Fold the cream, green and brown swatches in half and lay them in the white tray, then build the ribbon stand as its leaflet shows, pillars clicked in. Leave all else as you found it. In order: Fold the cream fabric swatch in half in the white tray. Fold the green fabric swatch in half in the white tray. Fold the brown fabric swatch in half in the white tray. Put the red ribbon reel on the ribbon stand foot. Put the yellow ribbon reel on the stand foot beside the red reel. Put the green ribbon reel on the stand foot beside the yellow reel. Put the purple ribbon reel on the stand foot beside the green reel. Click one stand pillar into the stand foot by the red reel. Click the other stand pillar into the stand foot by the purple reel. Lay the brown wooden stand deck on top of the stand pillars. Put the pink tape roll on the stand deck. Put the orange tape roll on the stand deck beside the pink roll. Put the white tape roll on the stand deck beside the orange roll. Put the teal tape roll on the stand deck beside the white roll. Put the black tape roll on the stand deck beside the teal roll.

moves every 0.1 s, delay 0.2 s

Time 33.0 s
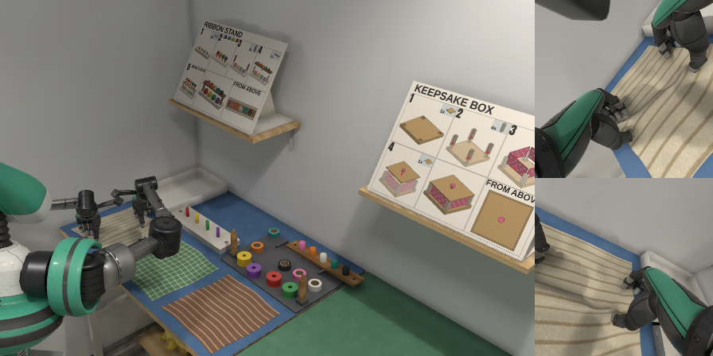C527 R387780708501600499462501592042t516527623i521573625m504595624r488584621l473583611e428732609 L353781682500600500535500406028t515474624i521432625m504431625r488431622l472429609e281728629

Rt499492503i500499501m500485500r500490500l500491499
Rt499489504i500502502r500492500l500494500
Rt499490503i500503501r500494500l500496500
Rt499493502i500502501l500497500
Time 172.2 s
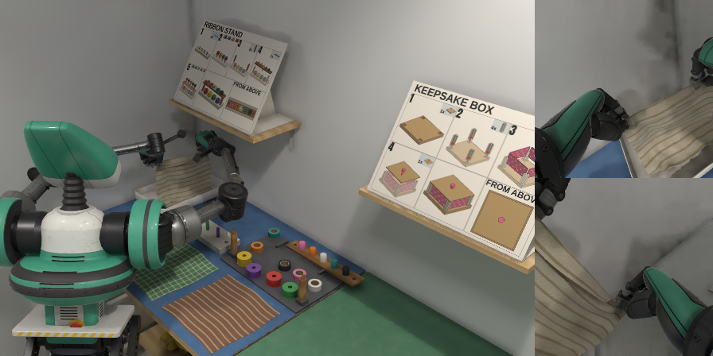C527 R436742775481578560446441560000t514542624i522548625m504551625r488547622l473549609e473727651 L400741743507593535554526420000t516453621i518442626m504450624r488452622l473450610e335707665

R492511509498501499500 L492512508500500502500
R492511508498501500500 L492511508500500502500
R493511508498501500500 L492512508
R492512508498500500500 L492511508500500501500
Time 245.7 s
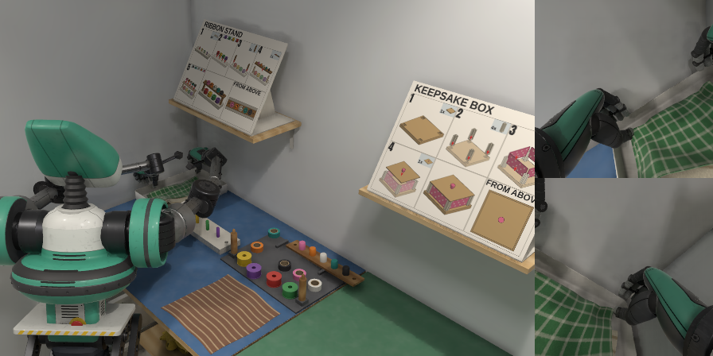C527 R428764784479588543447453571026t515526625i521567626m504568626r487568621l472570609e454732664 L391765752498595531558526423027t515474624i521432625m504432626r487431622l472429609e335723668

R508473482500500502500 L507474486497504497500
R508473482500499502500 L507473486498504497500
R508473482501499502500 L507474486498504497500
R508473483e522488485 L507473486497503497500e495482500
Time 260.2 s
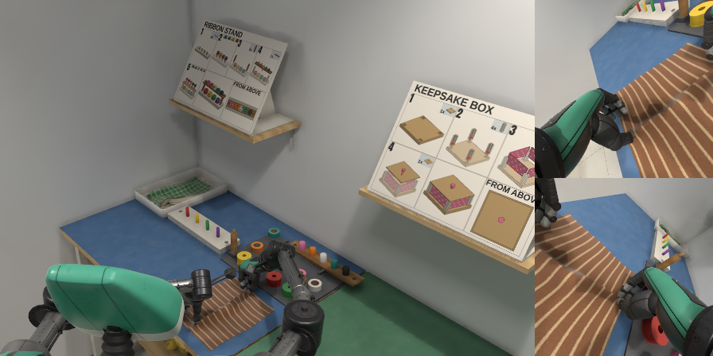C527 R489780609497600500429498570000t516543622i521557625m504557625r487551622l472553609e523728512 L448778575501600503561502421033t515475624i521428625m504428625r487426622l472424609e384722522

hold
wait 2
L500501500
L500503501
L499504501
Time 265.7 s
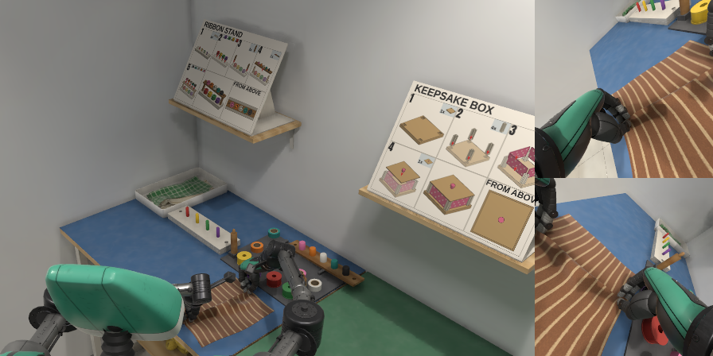C527 R489780609498600499429499570000t516543622i521557625m504556624r487551622l472553609e523728512 L447781576500600505561504421000t517457621i521443624m504443625r487447622l472444609e384724522

R499493500 L501492500
R499493500t501514495 L501493500
R499493500 L501493500m500505498r500501500
R499493499 L500493500
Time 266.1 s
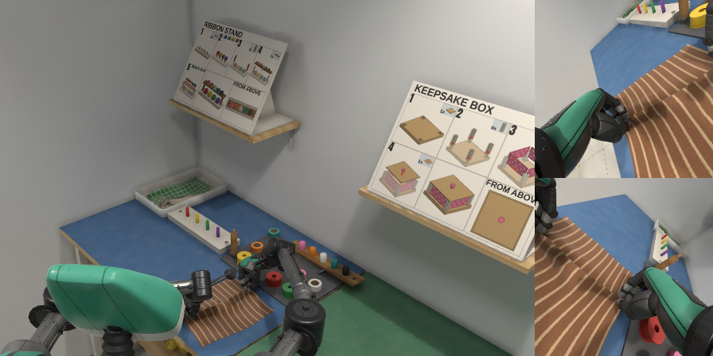C527 R489777609498600499429499570000t516543622i521557625m504555624r487551622l472553609e524727512 L448778576500600505561504421000t517457622i521442625m504443625r487447622l472445609e384722522

R499493499t501514494i500488496m500496499l500499500 L500493500
R500494500r500499500 L500495500t500488495
R500496500i499487495m500495498 L501496500
hold
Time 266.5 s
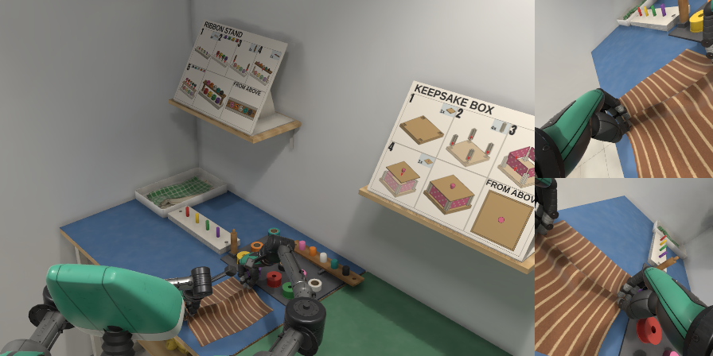C527 R489774608498600499429499570000t516544623i522557626m504555625r487551622l472552609e524726511 L448776577500600505561504421000t517457622i520442625m503444624r487448622l472445609e384721522

hold
R500499500t502514494 Li500510497l501501500
hold
hold
hold
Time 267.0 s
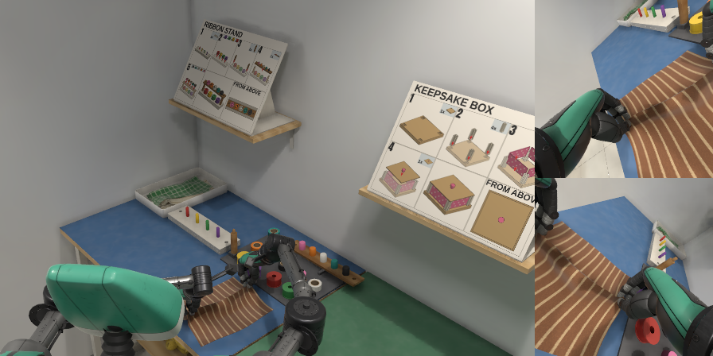C527 R489774609498600499429499570000t515544623i521556626m503554624r487550622l472552609e524726512 L448775577500600505561504421000t517457622i521443625m503444624r487448622l472446609e384721522

Lm501504499r500501500
L500499499t500488495
R500496499501500501500 L500496499i499510496
R500491499503501502500 L500491499501500499500l500501500
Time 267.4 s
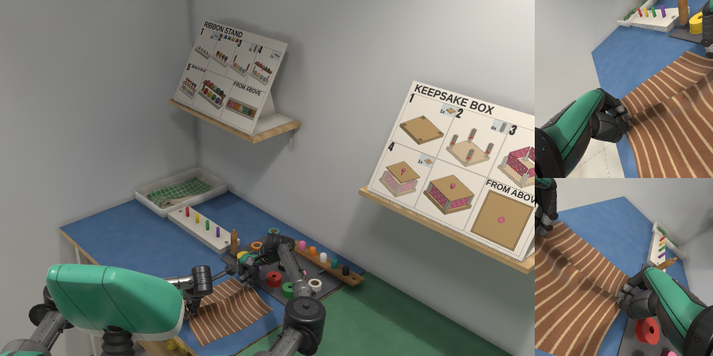C527 R489774609498600499429499570000t515544623i521556626m503554624r487550622l472552609e524726512 L448775577500600505561504421000t517457622i521443625m504446624r487448622l473446609e384721522

R501485499505501504500 L501485499m500504498e496490499
R500481499506501505500 L501481499502500498500
R501479498507501506500 L501478499502501498500
R501479498507502506500 L501479499502501497500
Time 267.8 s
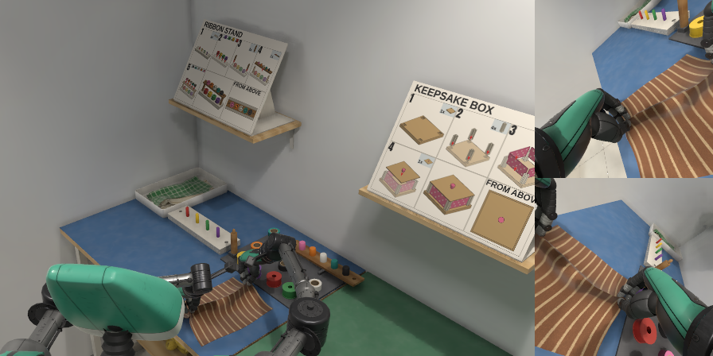C527 R489770609494600504430493571000t515544623i521556626m503554624r487550622l472552609e528725509 L448771576501600506561504421000t517457622i521443625m504446624r487449622l473447609e384718522

R501479499507502506500 L501478499502501497500
R500479499507501506500e513496490 L502479499502500497500
R500480499507501505500 L501478499503500498500
R501479498508502504500 L501478499503501498500
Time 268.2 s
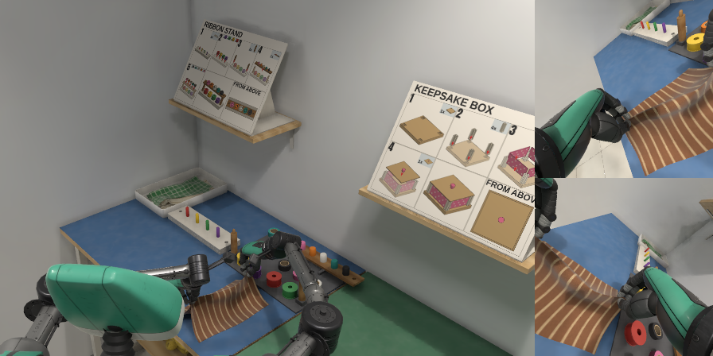C527 R489762609486598514432480571000t515544623i521556626m503554624r487550622l472552609e534724505 L449762576505599509560504420000t517457622i521443625m504446624r487449622l473447609e381715522

R501479498508502504500 L501479498504501499500
R501480498509501504500 L501479498504500499500e499489499
R501480499509501504500 L502478498504500499500e498487498
R501480498509502504500 L501478499504500498500
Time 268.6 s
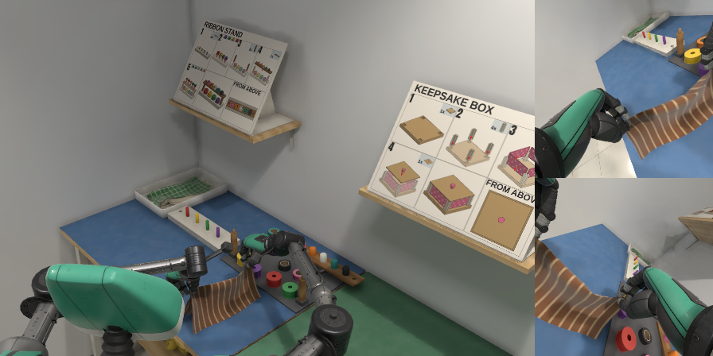C527 R489753608481595525435469569000t515544623i521556626m503554624r487550622l472552609e539724500 L450754576507599514559507420000t517457622i521443625m504446624r487449622l473447609e380711522

R501479498509502504500 L501478499504500498500
R501480498509502503500 L501479498504500498500
R501480499509502503500 L501479498505501499500
R500480499509502504500 L501479499505501499500
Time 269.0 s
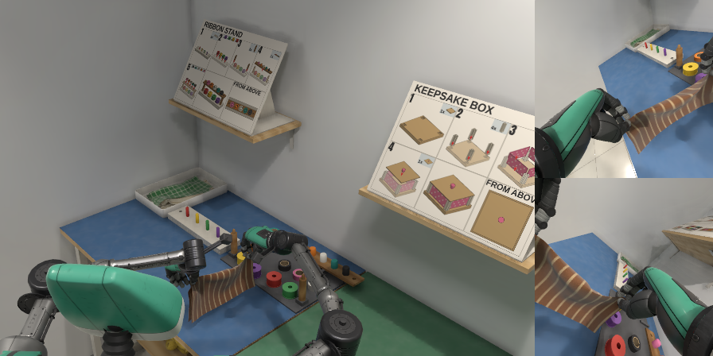C527 R489745608477590537439457566000t515544623i521556626m503554624r487550622l472552609e543724496 L450745576510598519560510420000t517457622i521443625m504446624r487449622l473447609e379707521

R501480498509502504500 L501479499504500499500
R501480498509501503500 L501478498504500498500
R501481498509501503500e506498492 L502478498504500498500e498489497
R500481499509502504500 L501479499504500498500
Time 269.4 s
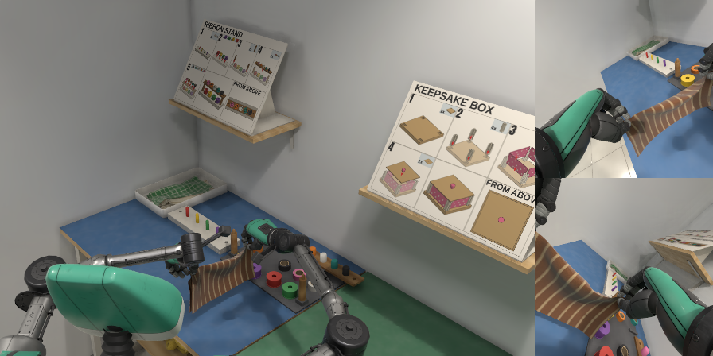C527 R489737608474583549443446562000t515544623i521556626m503554624r487550622l472552609e546724493 L451737576512596525559514421000t517457622i521443625m504446624r487449622l473447609e379704520

R501483499508502503500 L501482499504500499500
R500488499506501502500 L500487499
L500493499
R500497500501500501500 L500497500501500500500
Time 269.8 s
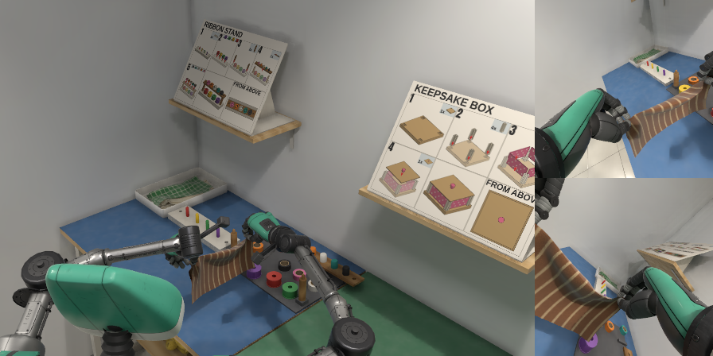C527 R489730608472576559446437556000t515544623i521556626m503554624r487550622l472552609e548723490 L452729575514594530560517421000t517457622i521443625m504446624r487449622l473447609e378701519

hold
hold
hold
hold
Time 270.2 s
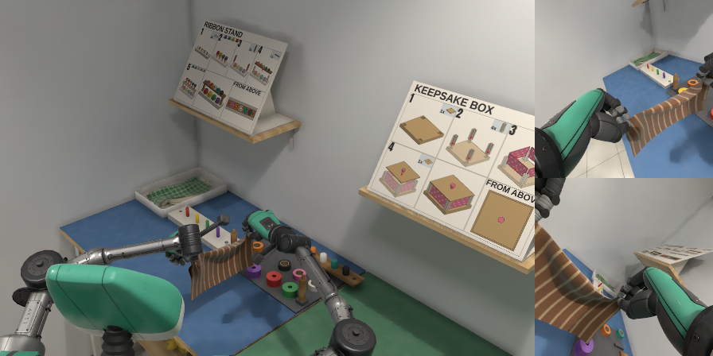C527 R489728609471574560447435555000t515544623i520556626m503554624r487550622l472552609e548724490 L452728575514594531559517421000t517457622i521443625m504446624r487449622l473447609e378700519

B502502500
B506506500
R499500500 B511511500
B517516500
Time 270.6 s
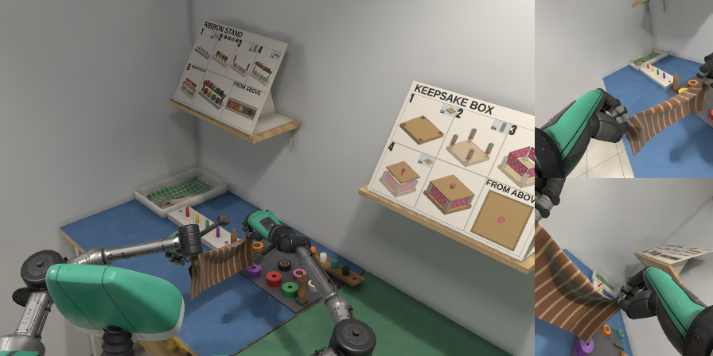C527 R489728609471574560447435555000t515544623i520556626m503554624r487550622l472552609e547724491 L452727575514594531559518422000t517457622i521443625m504446624r487449622l473447609e377700520

B521520500
B525524500
B529528501
B533532501
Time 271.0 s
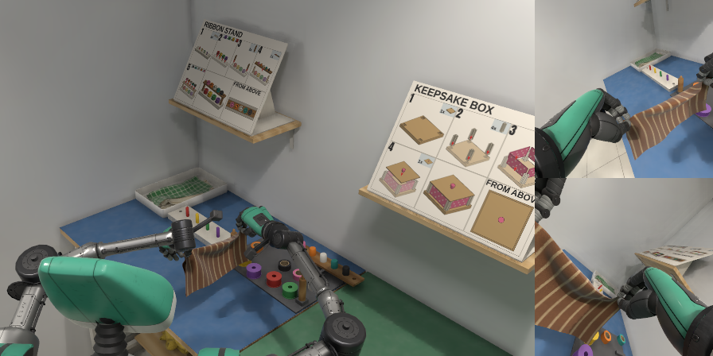C527 R482729616471574560447435555000t515544623i520556626m503554624r487550622l472552609e539724499 L445728583514594531559517422000t517457622i521443625m504446624r487449622l473447609e370701528

B535534500
B536535500
B537536500
B538536501
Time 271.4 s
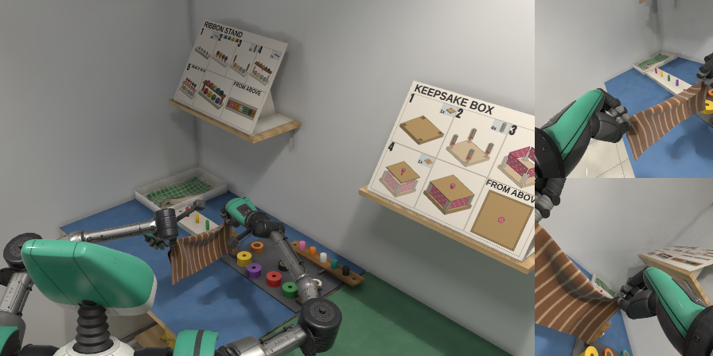C527 R469729630471574560447435555000t515544623i520556626m503554624r487550622l472552609e526724514 L432728597514594531560517422000t517457622i521443625m504446624r487449622l473447609e357700542

B537536500
B536534501
B534533500
B531530501
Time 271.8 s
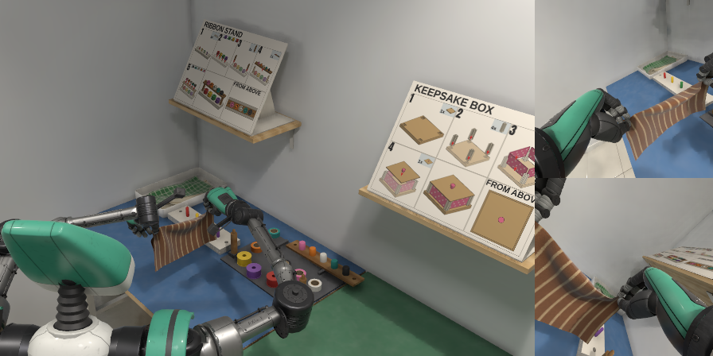C527 R455729645471574560447435555000t515544623i520556626m503554624r487550622l472552609e512724529 L417728612514594531560517422000t517457622i521443625m504446624r487449622l473447609e342701557

B527527500
B524523500
B520519500
B515514500
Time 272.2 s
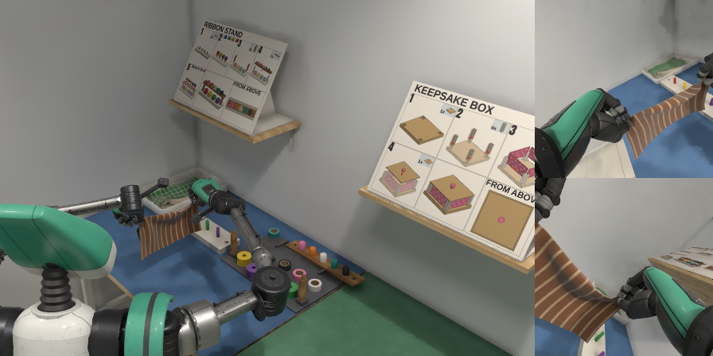C527 R443729658471575560447435555000t515544623i520556626m503554624r487550622l472552609e501724541 L405728624514594531560517422000t517457622i521443625m504446624r487449622l473447609e331700569

B510509500
hold
hold
hold
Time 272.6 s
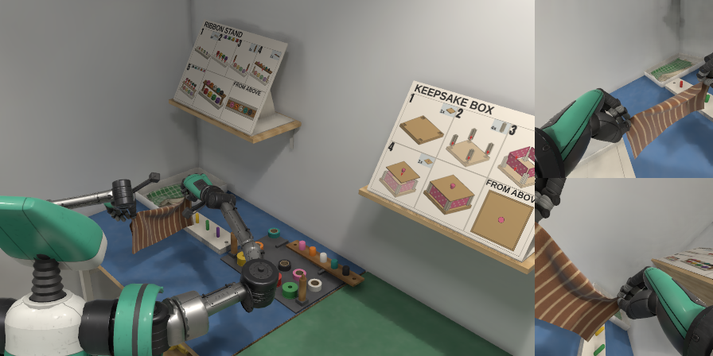C527 R438729664471575560447435555000t515544623i520556626m503554624r487550622l472552609e497724545 L400728630514594531560517422000t517457622i521443625m504446624r487449622l473447609e327700574

hold
hold
hold
hold
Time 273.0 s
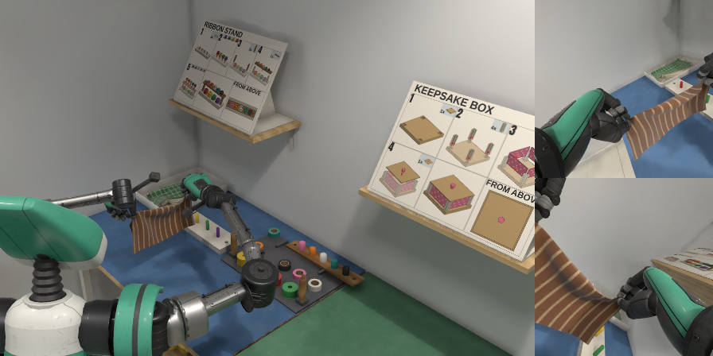C527 R438729663471574560447435555000t515544623i520556626m503554624r487550622l472552609e497724545 L400727630514594531560517422000t517457622i521443625m504446624r487449622l473447609e327700574

hold
hold
hold
hold
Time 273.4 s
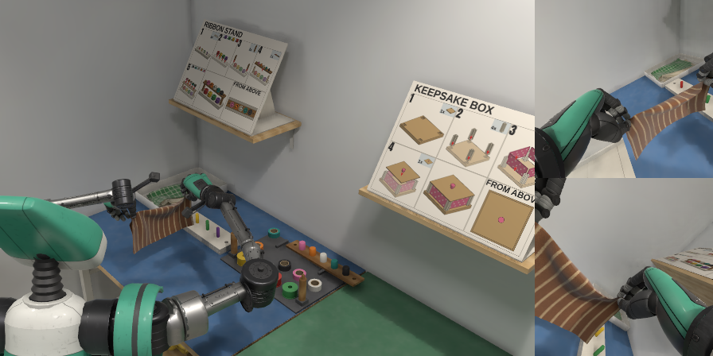C527 R438729663471574560447435555000t515544623i520556626m503554624r487550622l472552609e497724545 L400728630514594531560517422000t517457622i521443625m504446624r487449622l473447609e327700573

hold
hold
hold
hold
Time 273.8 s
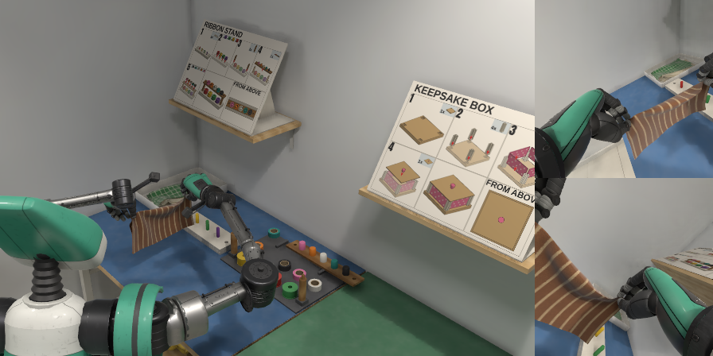C527 R438729663471574560447435555000t515544623i520556626m503554624r487550622l472552609e497724545 L400728630514594531560517422000t517457622i521443625m504446624r487449622l473447609e327700573

hold
hold
R506499501 L505499501
R512500503 L512500503
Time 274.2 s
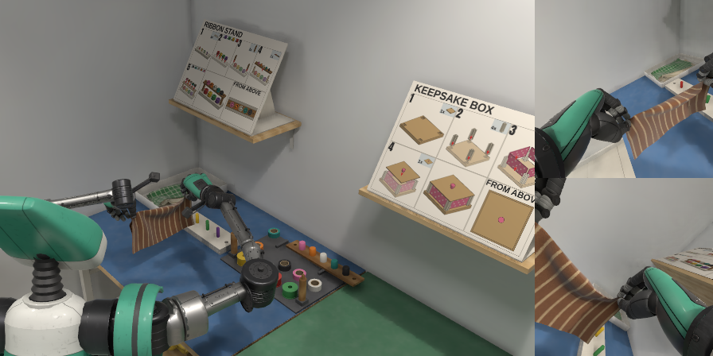C527 R438729663471574560447435555000t515544623i520556626m503554624r487550622l472552609e497724545 L400728630514594531560517422000t517457622i521443625m504446624r487449622l473447609e327700573

R520500505501501499500 L520500505
R525501507501502499500 L525501506501501500500
R528501507501502499500 L527500507e526494495
R528500507501501499500 L527500507e526490492
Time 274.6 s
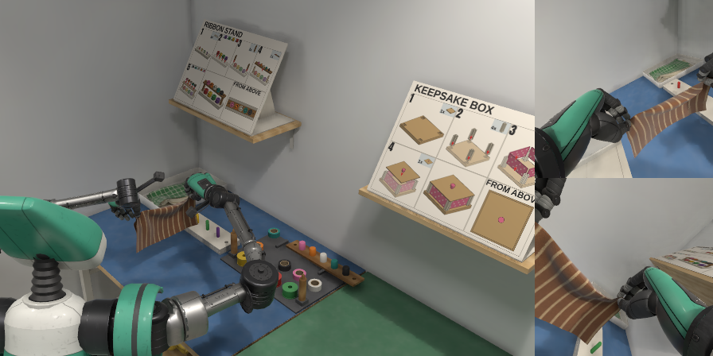C527 R443729665472574561447435555000t515544623i520556626m503554624r487550622l472552609e497725545 L406728631514594531560517422000t517457622i521443625m504446624r487449622l473447609e335701573

R527500507502501499500 L527499507501501499500e528492492
R526500508501502499500 L527500507
R522501507501502499500 L522500506
R516500504 L516500504501501500500
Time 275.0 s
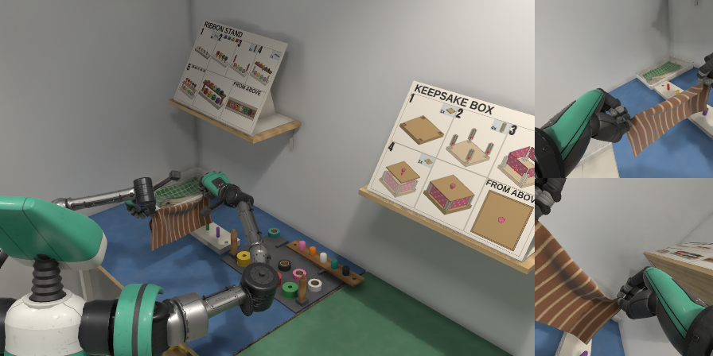C527 R455729668473573563447435554000t515544623i520556626m503554624r487550622l472552609e497727545 L417728634514594532559518421000t517457622i521443625m504446624r487449622l473447609e346698570

R509500502 L508500501
hold
hold
hold
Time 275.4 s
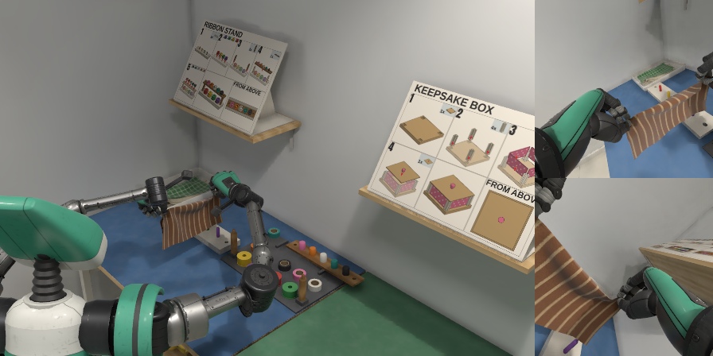C527 R461729669475573563447435554000t515544623i520556626m503554624r487550622l472552609e496728546 L423728636515593532558519421000t517457622i521443625m504446624r487449622l473447609e351699569

hold
L500499500
B501500500
B504501500
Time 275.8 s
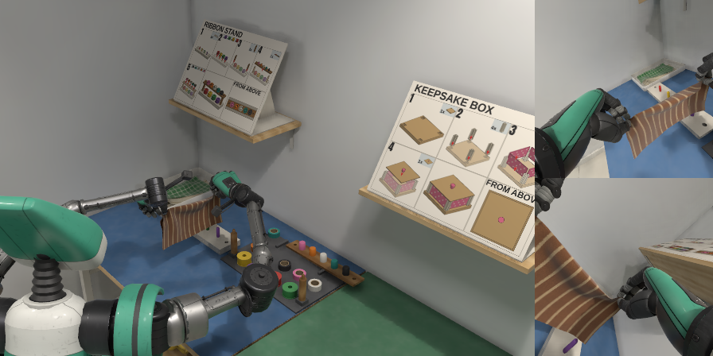C527 R460729670475573563447435554000t515544623i520556626m503554624r487550622l472552609e496728546 L423728636515593533558519421000t517457622i521443625m504446624r487449622l473447609e351699569

B507501500
B510501500
B513502500
B517503500
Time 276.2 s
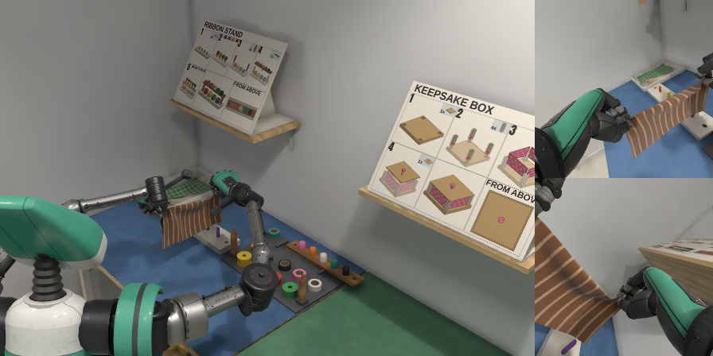C527 R460729671475573563447435554000t515544623i520556626m503554624r487550622l472552609e496728548 L422728638515593533558519421000t517457622i521443625m504446624r487449622l473447609e351699571

B520503500
B522503500
B525503500
B528504500
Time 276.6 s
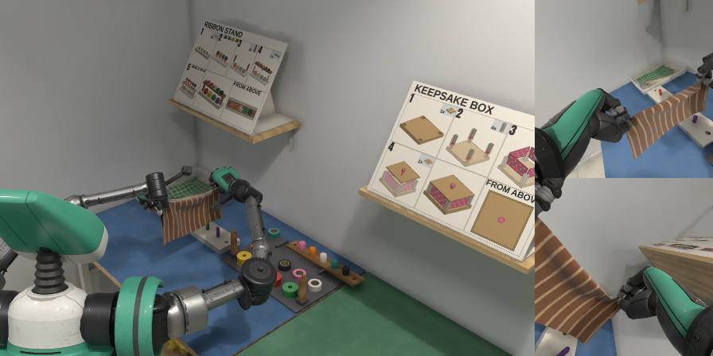C527 R459729678475573563447435554000t515544623i520556626m503554624r487550622l472552609e495728556 L421728645515593533558519421000t517457622i521443625m504446624r487449622l473447609e350699579

L500500500 B530504500
B532505500
B534504501
B535505501
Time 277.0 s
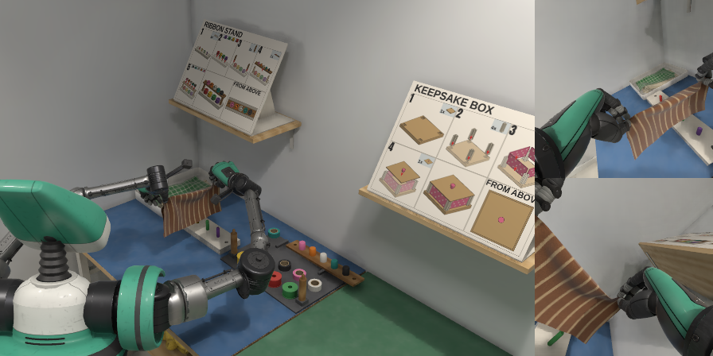C527 R458729690475573563447435554000t515544623i520556626m503554624r487550622l472552609e493728568 L420728656515593533558519421000t517457622i521443625m504446624r487449622l473447609e348699591

B536505500
B538506500
R499499499 B539505500
B540505500
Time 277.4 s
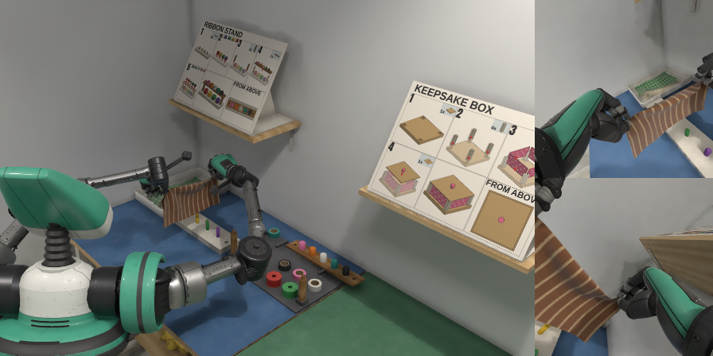C527 R456729704475573563447435554000t515544623i520556626m503554624r487550622l472552609e491728583 L418728671515593533558519421000t517457622i521443625m504446624r487449622l473447609e346699606

B540505500
B540506501
B539506501
B539506500
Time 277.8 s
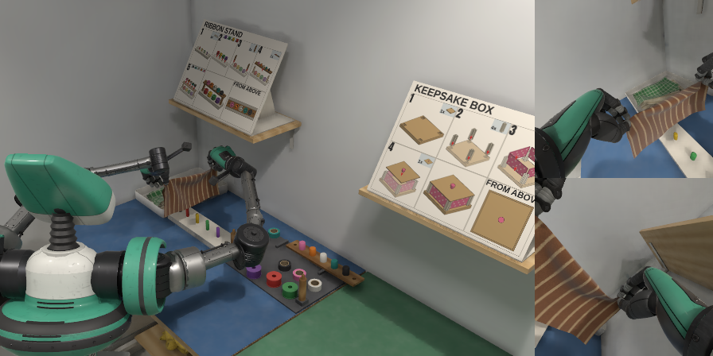C527 R454729721475573563447435554000t515544623i520556626m503554624r487550622l472552609e489728599 L416728687515593533558519421000t517457622i521443625m504446624r487449622l473447609e344699622

B538505500
B537505500
B536505500
B535505500
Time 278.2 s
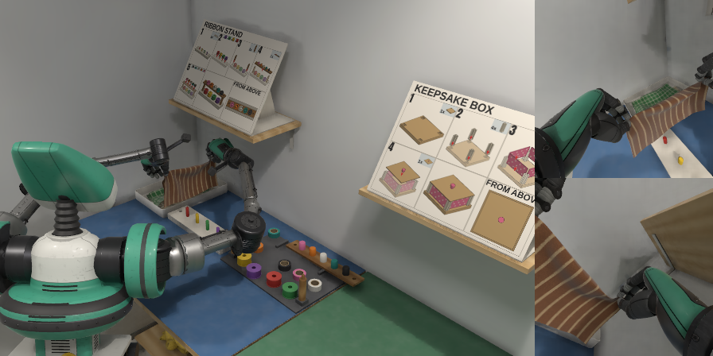C527 R451729736475573563447435554000t515544623i520556626m503554624r487550622l472552609e487728614 L414728703515593533558518421000t517457622i521443625m504446624r487449622l473447609e342699637

B533504500
B530504500
B528504500
B525504501
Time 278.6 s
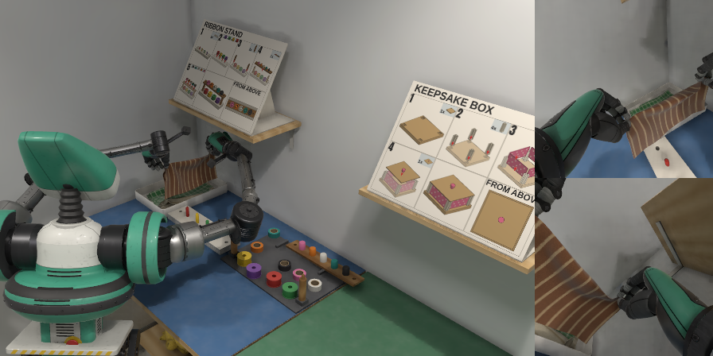C527 R449729750475573563447435554000t515544623i520556626m503554624r487550622l472552609e486728628 L412728717515593533558518421000t517457622i521443625m504446624r487449622l473447609e340699651

B523503501
B520503500
B518502500
B514502500
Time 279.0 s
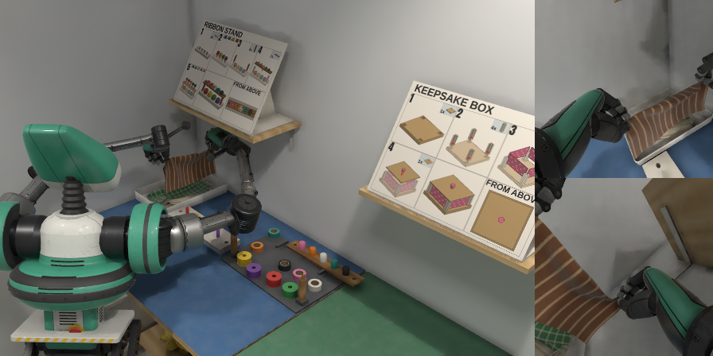C527 R448729760474573563447435554000t515544623i520556626m503554624r487550622l472552609e484728638 L410728727515593533558518421000t517457622i521443625m504446624r487449622l473447609e339699660

B511502500
B507501500
B504500500
hold
